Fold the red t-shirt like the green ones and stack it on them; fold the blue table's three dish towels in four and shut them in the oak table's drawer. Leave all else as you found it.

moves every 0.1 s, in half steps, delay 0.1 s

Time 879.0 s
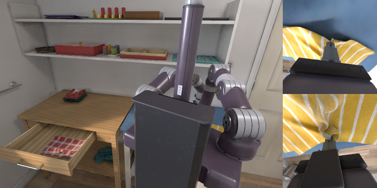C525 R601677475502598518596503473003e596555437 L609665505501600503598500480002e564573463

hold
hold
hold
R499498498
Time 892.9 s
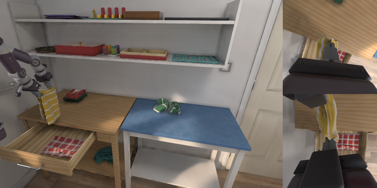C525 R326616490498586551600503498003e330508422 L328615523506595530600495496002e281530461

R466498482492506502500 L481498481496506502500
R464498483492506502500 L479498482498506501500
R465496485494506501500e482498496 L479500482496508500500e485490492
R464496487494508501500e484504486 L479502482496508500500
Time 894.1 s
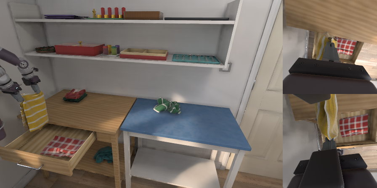C525 R303620478505594534598502481003e316508421 L311619511508598519598496480002e271524456

R466554482490500503500 L466550482495500503500
R468552490492500502500 L466550491495500503500
R470548498494500501500 L467550497496500502500
R468542503496500502500 L467544502
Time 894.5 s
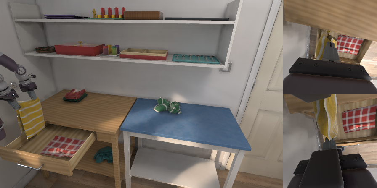C525 R295633474504596526598502481003e309514429 L303632507506599514598497480002e271526458

R467540506 L468540503
R469538505 L469538505
R475538504 L477538503
R485536501500500500500 L485540501500500500500
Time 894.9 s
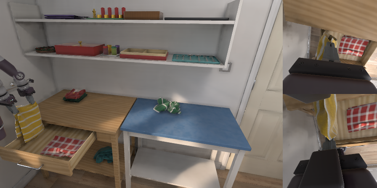C525 R288642475503597525598502480003e302522435 L296641509506599514598497480002e270531462

R498538496498500501500 L497540499
R509538495 L509538495
R518538495 L519538493
R521536493500500500500 L522536491
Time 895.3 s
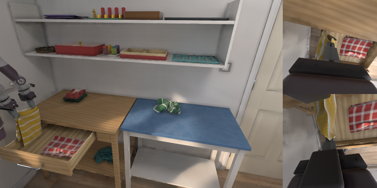C525 R288651475503597524598502480003e299529439 L296650509505599514598497480002e271536466

R525534491 L525534491
R527534491498500501500e512528514 L527534491
R533532490 L530534489500500500500
R537532489 L535534489
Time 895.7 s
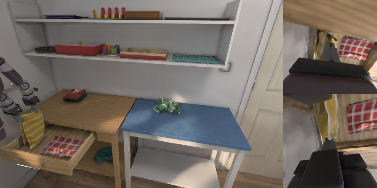C525 R293659474503597523598502481003e301535442 L301658507505599514598498480002e276543468

R539532489 L539532489
R540532486 L541530488
R542532485 L541530488
R543532487499500498500 L543532487
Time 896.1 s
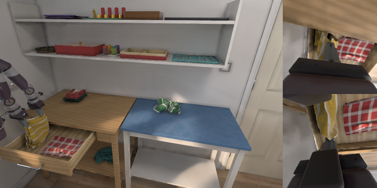C525 R302667472502597523598503481003e307542442 L310666505505599513598498480002e282550469

R543530487 L541532488
R543532487 L541532488
R541532488 L541532488
R541532488 L539532489
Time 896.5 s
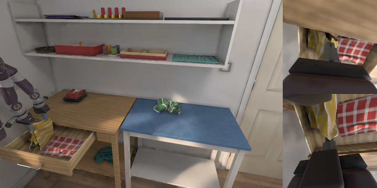C525 R311674470502597522598502481003e314549440 L319673503505599513598498480002e289557469

R541534488 L538534487
R541534488 L540534486
R541534488499500498500 L541534488
R543534487 L541534488
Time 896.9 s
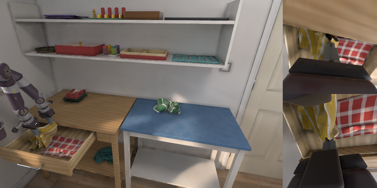C525 R320682468502597522598502481003e321557437 L328681501505599513598498480002e295566468

R543534487 L541532488
R544532488e530532498 L541530488e514522497
R544528488 L541530488
R541528488 L541530488
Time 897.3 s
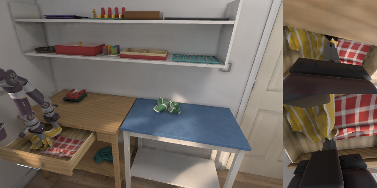C525 R329689466502598522598502481003e328565435 L337688498505599513598498480002e301574466

R541526488 L542526489
R543526487499500498500e530522514 L541524488
R543526487 L541524488
R543524487 L540524490
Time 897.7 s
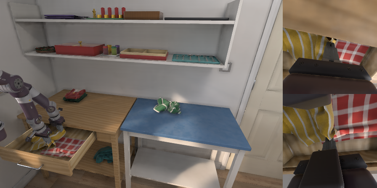C525 R338695463502598521598502481003e335571433 L346694496505599513598498480002e305584464

R544522488 L539522489
R544522488 L541520488
R544520488499500498500 L542520489
R539516489 L537518489
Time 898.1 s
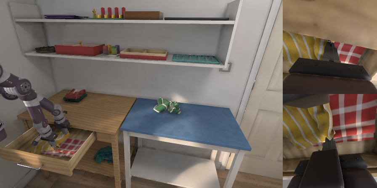C525 R346700461502598521598502481003e342575435 L354699494505599513598498480002e309594461

R526508493e525506521 L521510493e496544488
L507502496
hold
hold
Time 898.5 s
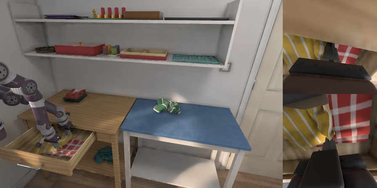C525 R352703460502598521598502481003e348577438 L360702493505599513598498480002e309602459

R497498499500502500500
hold
L496498500
hold
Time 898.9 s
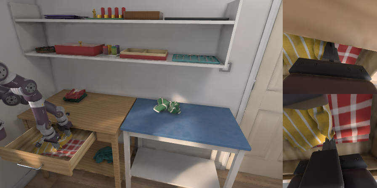C525 R352703460502598521598502480003e347577438 L360702493505599513598497480002e309602459

hold
hold
R504498498499500498514 L502498499500500500515
R507498496499500498518 L505498497500500500519
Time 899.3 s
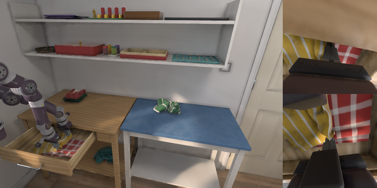C525 R352703460503598521598502480003e347577438 L360702493505599513598498480002e309602459

R507496496500500500500 L507496496
R507496496500500500510 L508494498500500500510
R506496499 L505496497
R506492499 L505492497
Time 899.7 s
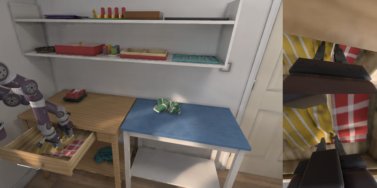C525 R354702459503598520598501480031e349577438 L362701493505599513598498480031e309604459

R504480498 L504480498
R503464496 L504464498
R503446496 L504444498
R503436496 L501434497
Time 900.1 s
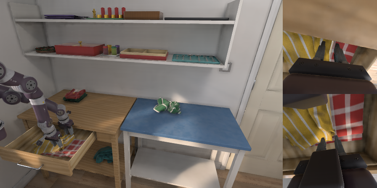C525 R355697459503598520598501480031e350573437 L363696493505599513598498480031e310600459

R499456498 L499454498
R497484499 L497482499
hold
hold
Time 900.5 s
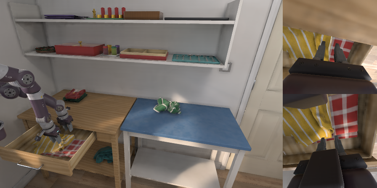C525 R355690459503598521598501480031e349564435 L363689492505599513598498480031e311591459

hold
hold
hold
R496498500
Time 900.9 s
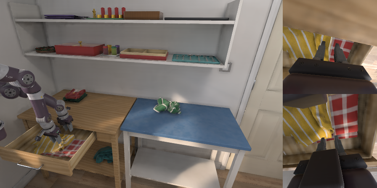C525 R355690459503598520598501480031e349564435 L363689492505599513598498480031e311591459

hold
hold
hold
R495488498 L492468502502500499500
R487478498503500501500 L485440506505500497500
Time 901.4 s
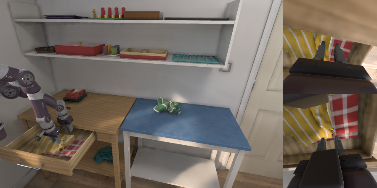C525 R355690459503598520598501480031e349564435 L363689492505599513598498480031e311591459

R483474498 L479428507507500496500
R483478498 L474432507505500497500
R484482499501500502500 L472436510504500498500
R484486499501500502497 L470444511504500500500
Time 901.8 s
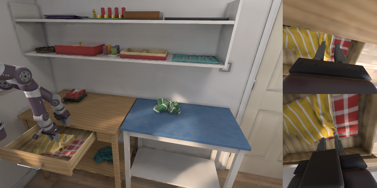C525 R353685459502598521598502480031e347560434 L359676494508598517598496480031e309575459

R481490499501500502500 L468450512505496497500
R481492499 L464452512504490495500
R479492499 L457452513504488495500
R479492499501500502500 L453454513504488495500
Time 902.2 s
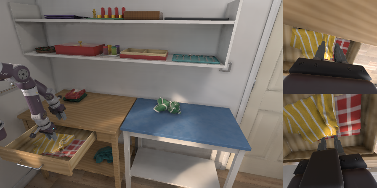C525 R349683459501598522598503480028e345558434 L353665496510597521598494483031e303562458

R479494499 L449458515503488494500
R479494499501498502496 L446460517504488495500
R477494499 L444460518504488495500
R475494500 L440462518504488495500
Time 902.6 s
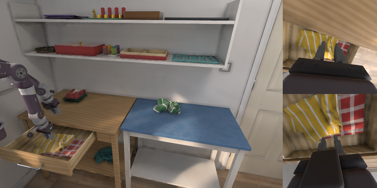C525 R345682459500597523598504481023e342557435 L342656500512596525599490491031e295551458

R474496498499500503500 L434466521505488497500
R474496498499500503496 L431468523506488499500e453470495
R475498500 L428472522506488499500e450474495
R473498500501500502500 L424474524506488499500e450476495
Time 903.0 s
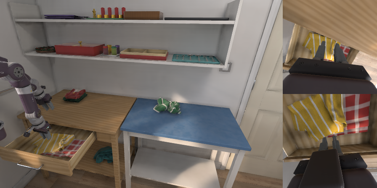C525 R341681459499597522598505481020e339556435 L330649504513595529599487499031e286543457

R473496500 L421476526506488499500e451478496
R475498500499500503500 L423482525506488499500
R483500498499500503500 L449490515
hold
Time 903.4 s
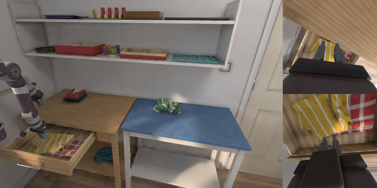C525 R335681459499597522598506481020e335556435 L314644509512593534599485507031e275538456

R500498500
L501498497
hold
hold
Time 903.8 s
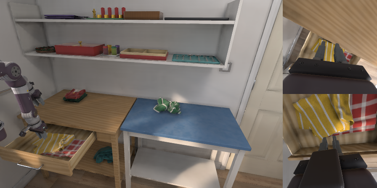C525 R334681459497598522598507481020e335556435 L310644510511593535599485508031e274538456

R532488492502500499503 L490532481500504504494
R565480486504500498506 L481566463497508508487
R578476484505500497500 L480580457496510509500
R574476486504500495504 L480576458496510509494
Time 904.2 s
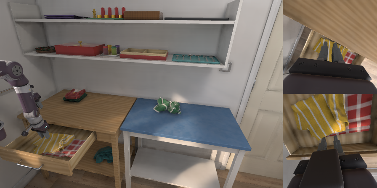C525 R338679459498597523598507481026e340554434 L309649508510593535599487506018e275542456

R570476488504502495500 L479574459497510508500
R566476488504502495504 L479572464497510506496e511546503
R563474492504500495500 L480570465495510507500e519542510
R562476493504500495503 L483568468496510509494e519544510
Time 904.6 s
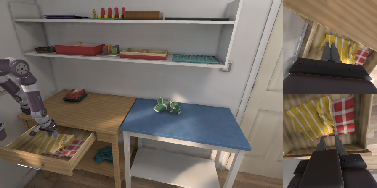C525 R355674456499596527598506481034e352549430 L304668498506595531600495498006e277553456

R557476493504500495500 L485566472496510509500e518546509
R554474495504500495505 L487562475497510506500e516544510
R549474495504502495500 L486560478497510506500
R544476497503502494505 L487560480498508505500
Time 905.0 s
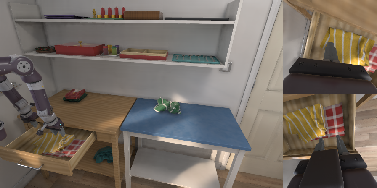C525 R368669455501595531598505481042e360545426 L301682492501596527600501491000e281563458

R540476499503502494500 L488558481498506505500
R538476500503500494505 L486554482498506505500e513546507
R537476501503500494500 L490552485497508504500
R536474504503502494504 L490552485497508504500
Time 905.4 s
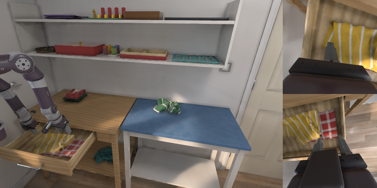C525 R377664455505594534598502481052e364542423 L299695489498597525599506486000e284574459

R530474505504502495500 L489550488498506505500
R524478503503500496500 L491544491498506505500
R514486502501500497500 L495526496
L499506498
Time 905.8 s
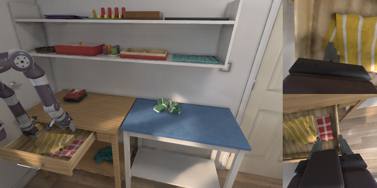C525 R384659456508593536598499480056e366538421 L297707486495597523598510480000e286584460

hold
hold
L499504503
L500510504
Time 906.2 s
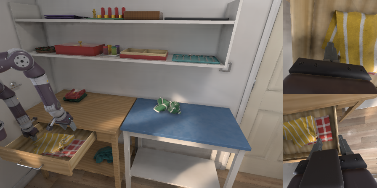C525 R385659456509593536598499480056e366538421 L297708486495597523597510480000e286585460

L500512504
L500512504
hold
L498500501
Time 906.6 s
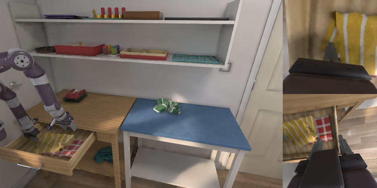C525 R385659456509593536598499480056e366538421 L297711487495597523597510480000e286588461

hold
hold
L499502498
hold
hold
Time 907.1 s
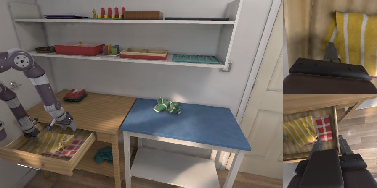C525 R385659456509593536598499480056e366538421 L297711487495597523597510480000e286589461

L498500501
hold
hold
L499500498
L499502498
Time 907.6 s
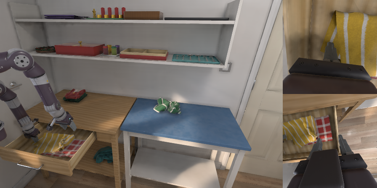C525 R385659456509593536598499480056e366538421 L297711487495597523597510480000e286589461

hold
hold
hold
L497500499
L497502499
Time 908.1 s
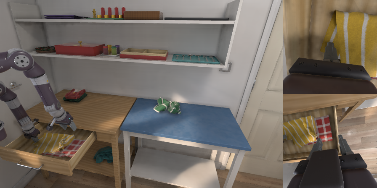C525 R385659456509593536598499480056e366538421 L297712487495597523597510480000e286590461

hold
hold
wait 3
L499502498
L499504498
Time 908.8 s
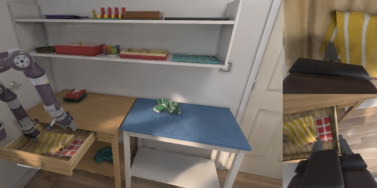C525 R385659456509593536598499480056e366538421 L297712487495597523597510480000e286590461

hold
hold
hold
L501502481
L504502464
